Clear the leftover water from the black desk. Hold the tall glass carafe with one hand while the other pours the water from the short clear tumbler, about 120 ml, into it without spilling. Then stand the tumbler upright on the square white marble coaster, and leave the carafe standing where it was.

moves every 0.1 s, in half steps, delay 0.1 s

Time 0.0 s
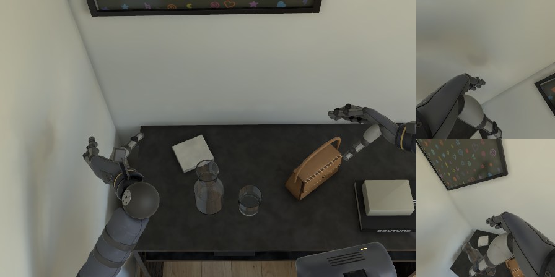C560 R573769405416553488483496599096t515488623i521606624m504606625r487607622l472604602e664811376 L439753396511538592597477498096t515512623i521394624m504394625r487393622l472396602e424784303

hold
Rt500499499i500502499
Rt500492497i500509496m500505498r500503499
Rt498485492i500518489m500512493r500509495l499505497
Rt500480488i500521486m500520487r500516490l499511492
Rt500484487i500515488m500515488r500517488l498518484
Rt499490491i500509491m500509492r500511491l499513487
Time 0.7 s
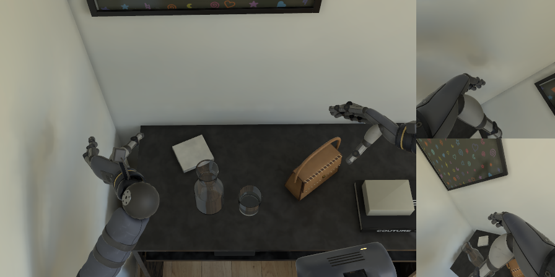C560 R573769405416553488483496599096t514474616i521621616m504618619r487615617l471609599e664811376 L439753396511538592597477498096t515512623i521394624m504394625r487393622l472396602e424784303

Rt500496494m500506494r500507494
Rr500506495l499505494
Rt501500500i500499501m500501500r500502498l500502498
R500502500t501504505i500495504m500496504r500495504l501498502 L496500500504496503500
R498506501r500495504 L490500503511492508500
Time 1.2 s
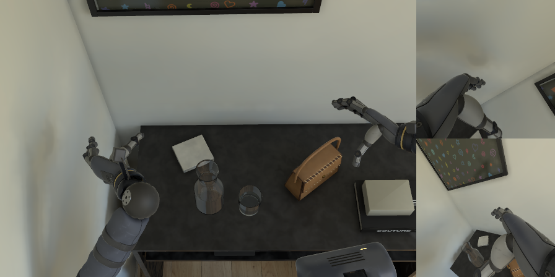C560 R573769405416553488483496599096t515464606i521629607m504630609r487630606l469625584e664811376 L439753396511538592597477498096t515512623i521394624m504394625r487393622l472396602e424784303

R495512503t500505504i500496504m500495504r500495504l501498503 L482502504518486513500
R493518504t500504503i500496504m500495504r500497503 L474506506525482519500
R493522504498500501500i500496503l501499502 L476510510531478522500e494622604
R492524506t500503502i500497502l501497504 L477514512535476525500e510632605
R493524508499500503500t500501500 L479522511535474525500e521624572
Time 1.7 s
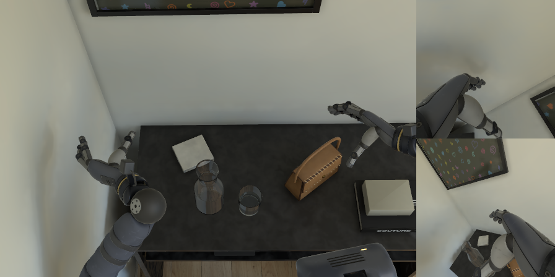C560 R572772405416552488483496599096t515470613i521622614m504622615r487623612l471621588e664813375 L434754397494520598599490508096t515512623i521394624m504394625r487393622l472396602e422801317

R496522504t500504502i500496502m500498501 L480530505535470525500
R494522501t500501500i500500501m501500500 L487538502536470527500
R492522502500502500500t500502501i500498501m500499500 L494548501534472528500
R491524504t500508505i500495503m500497501 L505564502532472529500
R492524506499500503500t501499499i500501499m500501500 L520580499532472529500e533582468
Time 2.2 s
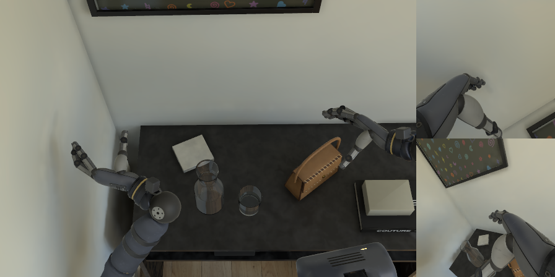C560 R570779407415551488484496599096t514474615i521620615m504621616r487622612l472618591e664818374 L429761399469484594594508532096t515512623i521394624m504394625r487393622l472396602e429831326

R494524505t500497498 L537592497528478524500e531570464
R495522503 L551600495520484521500e534562470
R493522504 L558602491513488516500e542564477
R491522504498502501500 L563602491507492510500
R492522506 L565598492503496505500
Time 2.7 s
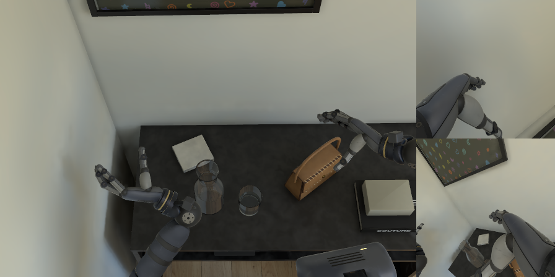C560 R567785408414550488484496599096t515474614i521621615m504621616r487622612l472618591e664823373 L439786397459458581584518552096t515512623i521394624m504394625r487393622l472396602e438851318

R494524505 L568596493497500504500
R495524503501500502500 L570594492494504501500e537538475
R493522504 L569592490490506498500e535532476
R493522504 L569590490487508496500e538534474
R491524504498500501500 L572590493486510494500e540534473
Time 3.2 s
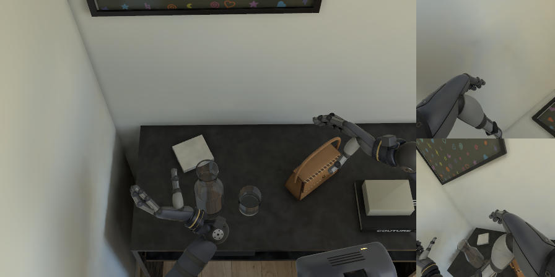C560 R565791410414549488485497599096t515474614i521621614m504621616r487622612l472618591e664827372 L458812395460460583584521550096t515512623i521394624m504394625r487393622l472396602e450864312

R491522504 L574588492484512495500e540530473
R493522504499500503500 L574588492481514494500e539526471
R493524504 L572586493479516490500e539524471
R494522505 L573584495479518488500e538520474
R494522505498502501500 L575584494477520489500e537518475
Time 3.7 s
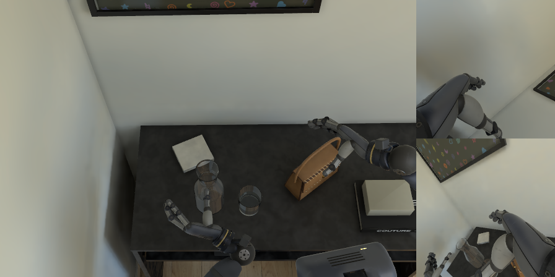C560 R563798411413548488485497599096t515474614i521621614m504621616r487622612l472618591e663832370 L478837393469476592590522537096t515512623i521394624m504394625r487393622l472396602e462873304

R494524505 L575582494476520487500e535516476
R491524504 L573582495473522487500
R491522504501500502500 L574580496472522485500
R493522504 L574578496472524485500
R493524504498500501500 L572576497472524485500
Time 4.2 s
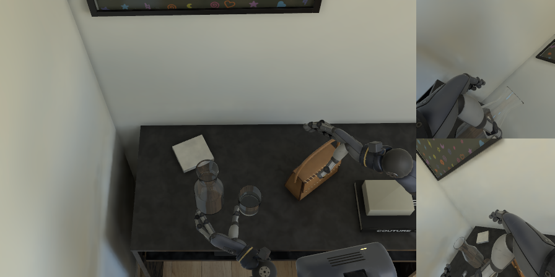C560 R561804413413547488485498599096t515474614i521621614m504621616r487622612l472618591e663836369 L499861392486502599598516514096t515512623i521394624m504394625r487393622l472396602e472877297

R493522504 L566570498472524485500e516504492
R493520504 L558562500474522484500e510502497
R493516504501502502500 L545550500478518487500
R495512503 L534536501484514490500
R498506501 L522522500490510494500
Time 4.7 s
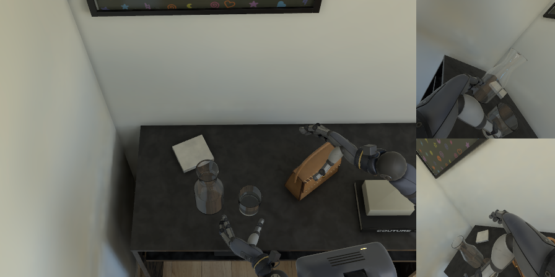C560 R559810414412546488486498599096t515474614i521621614m504621616r487622612l472618591e662840367 L517879391508526596600503491096t515512623i521394624m504394625r487393622l472396602e477878295

hold
hold
R500500500
hold
L499500503
L501504515
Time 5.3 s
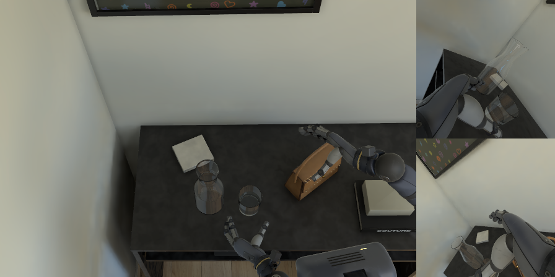C560 R559811414412546489486498599096t515474614i521621614m504621616r487622612l472618591e662840367 L520882391513530595599500487096t515512623i521394624m504394625r487393622l472396602e477879295

L504510531
L506516544498500501500
L508518552t500496501i500504501m500505500r500505500l500503502
L507516555e517510543
L507516555i500506501m500505500r500505500l500503502e515508544
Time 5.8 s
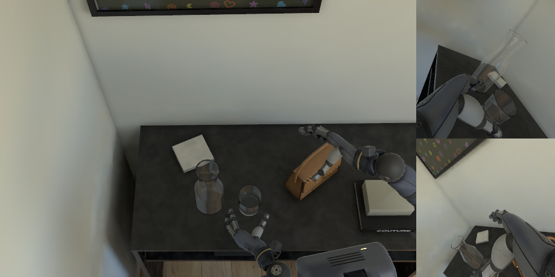C560 R559811414412546489486498599096t515474614i521621614m504621616r487622612l472618591e662840367 L521885400512530595599500487096t515511623i521395625m504395625r488394622l472396603e481881301

L506516548t500493500i500506500m500505500r500505500l500504502e516506537
L504512540t500494500i500505500m500505500r500505500e514506529
L503508528t500495500i500504500m500505500r500505500l500503501e509504522
L503506519t500495500i500505500m500505500r500505500
L503504510t500494500i500505500m500505500r500505500
